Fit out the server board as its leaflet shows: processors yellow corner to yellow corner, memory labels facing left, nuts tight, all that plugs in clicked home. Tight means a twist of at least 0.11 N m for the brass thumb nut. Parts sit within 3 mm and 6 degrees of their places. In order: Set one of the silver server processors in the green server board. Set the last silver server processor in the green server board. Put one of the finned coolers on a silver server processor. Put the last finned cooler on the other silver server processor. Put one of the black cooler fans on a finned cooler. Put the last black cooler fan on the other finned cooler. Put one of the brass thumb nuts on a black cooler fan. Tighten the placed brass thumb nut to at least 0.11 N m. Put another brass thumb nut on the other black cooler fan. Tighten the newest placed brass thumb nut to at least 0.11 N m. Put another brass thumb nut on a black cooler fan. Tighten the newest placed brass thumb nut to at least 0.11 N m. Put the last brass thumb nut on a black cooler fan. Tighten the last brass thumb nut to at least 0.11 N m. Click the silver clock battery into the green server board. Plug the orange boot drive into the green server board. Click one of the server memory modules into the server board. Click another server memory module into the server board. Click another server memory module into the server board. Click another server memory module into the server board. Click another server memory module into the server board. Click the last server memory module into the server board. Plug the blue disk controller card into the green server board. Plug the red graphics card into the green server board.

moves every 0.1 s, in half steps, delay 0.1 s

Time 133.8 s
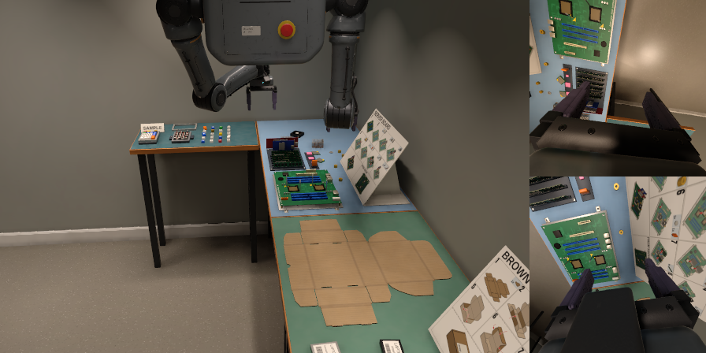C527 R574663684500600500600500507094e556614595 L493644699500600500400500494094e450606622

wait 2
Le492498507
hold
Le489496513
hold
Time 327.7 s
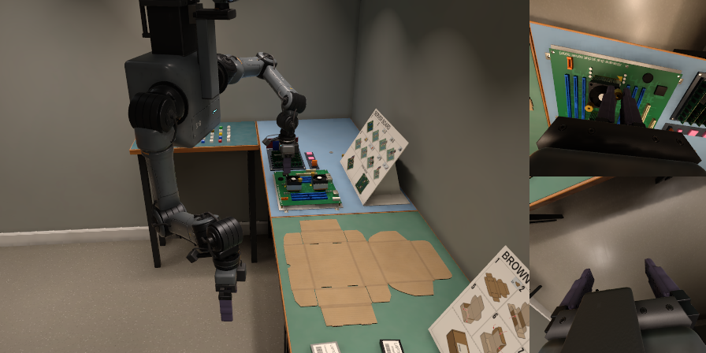C527 R472702472500600500496500400094e423679542 L518701668500600500493500600015e495606732

L500518500
L500516500
hold
L500502500
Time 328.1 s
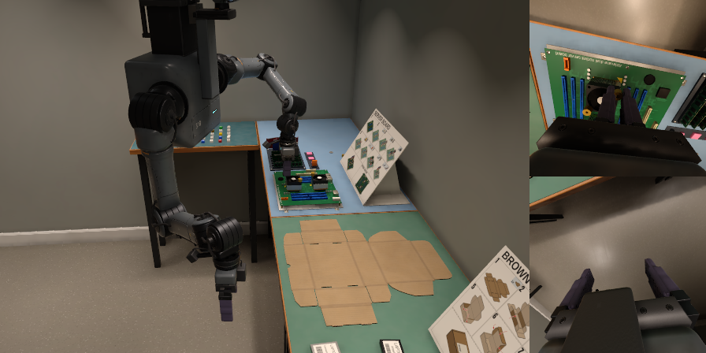C527 R472702472500600500496500400094e423679542 L518705668500600500493500600014e496607731

hold
hold
L500502500500548500500
L500502500500596500500
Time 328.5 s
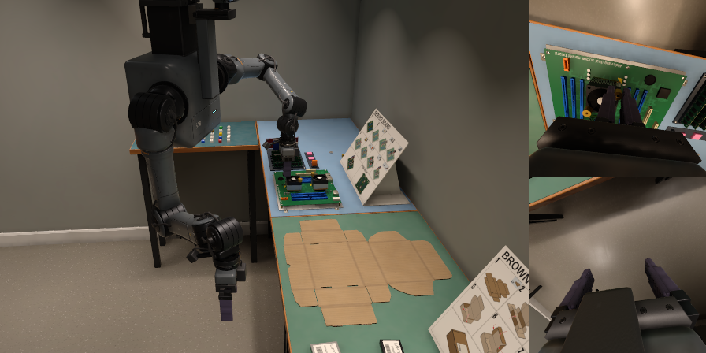C527 R472702472500600500496500400094e423679542 L518705668500600500499500600014e496607731

L500502500500612500500
L500502500499616498500
L500502500499616498500
L501502502502616499500
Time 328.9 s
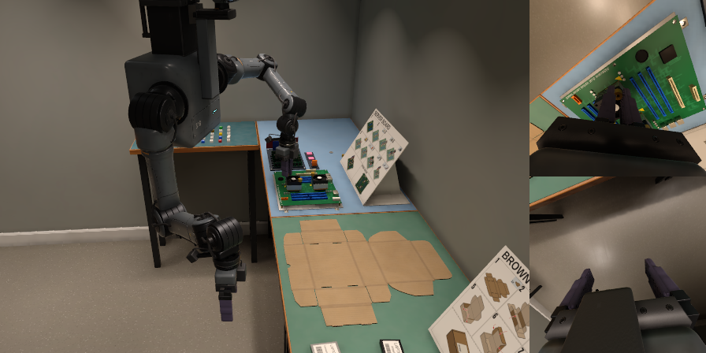C527 R472702472500600500496500400094e423679542 L518705667500600499575501567014e496607731

L501502502502616499500
L501502502500616500500
L501500502500616500500e503494501
L501500502502616499500
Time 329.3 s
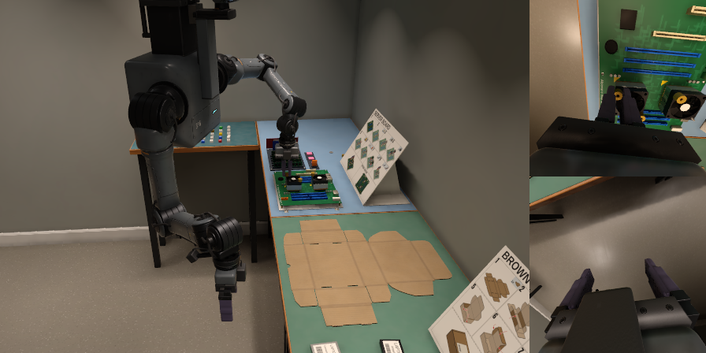C527 R472702472500600500496500400094e423679542 L518705667500600500599500485014e496607731

L501500502502616499500
L501500502500616500500
L501500502499616498500
L501500502499616498500
